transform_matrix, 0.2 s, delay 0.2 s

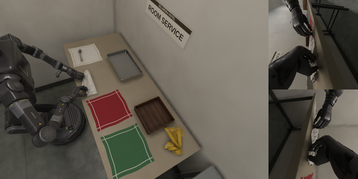R 387 -151 822, 77 -1 -64, 17 97 20, 19, tips 15 30 125, 21 64 125, 4 64 126, -13 64 122, -27 67 109. L 402 45 819, 77 0 -64, -15 97 -18, 19, tips 15 -30 124, 21 -64 126, 4 -64 126, -12 -65 121, -28 -66 109. Base. Camera 403 -901 1875, 31 47 -82, 89 -45 8
right matrix: -0.619 0.175 0.766 0.387 0.262 0.965 -0.008 -0.151 -0.740 0.195 -0.643 0.822; gripper: 0.019; thumb: 0.015 0.030 0.125; index: 0.021 0.064 0.125; middle: 0.004 0.064 0.126; ring: -0.013 0.064 0.122; little: -0.027 0.067 0.109
left matrix: -0.627 -0.145 0.766 0.402 -0.232 0.973 -0.005 0.045 -0.744 -0.180 -0.643 0.819; gripper: 0.019; thumb: 0.015 -0.030 0.124; index: 0.021 -0.064 0.126; middle: 0.004 -0.064 0.126; ring: -0.012 -0.065 0.121; little: -0.028 -0.066 0.109
base: 0.000 0.000 0.000

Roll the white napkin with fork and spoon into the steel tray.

right matrix: -0.623 0.194 0.757 0.373 0.282 0.959 -0.014 -0.152 -0.729 0.205 -0.653 0.838; gripper: 0.030; thumb: 0.015 0.025 0.125; index: 0.021 0.069 0.125; middle: 0.004 0.069 0.126; ring: -0.013 0.070 0.122; little: -0.027 0.072 0.109
left matrix: -0.631 -0.164 0.759 0.388 -0.252 0.968 0.000 0.045 -0.734 -0.191 -0.652 0.836; gripper: 0.030; thumb: 0.015 -0.025 0.124; index: 0.021 -0.069 0.126; middle: 0.004 -0.069 0.125; ring: -0.012 -0.070 0.121; little: -0.028 -0.072 0.109
